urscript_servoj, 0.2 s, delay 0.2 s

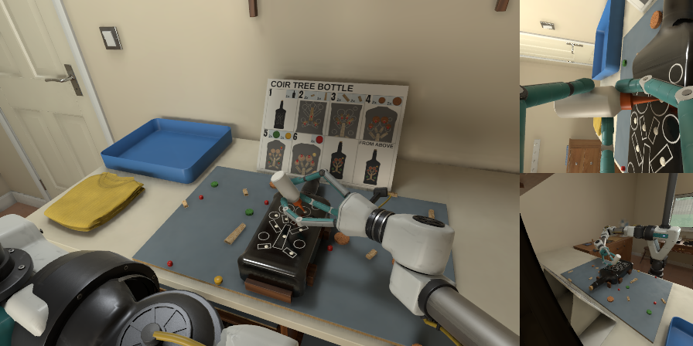R joints 103 86 -119 124 3 30 -96, 530 -128 135, 34 93 -17, -37 -4 -93, 34, tips 0 -22 199, 16 9 199, -25 16 199. Torso joints 214. Camera 5 -362 576, 71 43 -55, 48 -87 -7
servoj([1.8035, 1.4940, -2.0767, 2.1627, 0.0469, 0.5231, -1.6770])
rq_move(205)
set_thumb([0.000, -0.022, 0.199])
set_index([0.016, 0.009, 0.199])
set_middle([-0.025, 0.016, 0.199])
set_torso([0.214])

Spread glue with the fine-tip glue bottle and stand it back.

servoj([1.8124, 1.5694, -2.0688, 2.1763, -0.0299, 0.5754, -1.6106])
rq_move(227)
set_thumb([0.000, -0.020, 0.198])
set_index([0.007, 0.009, 0.196])
set_middle([-0.012, 0.009, 0.195])
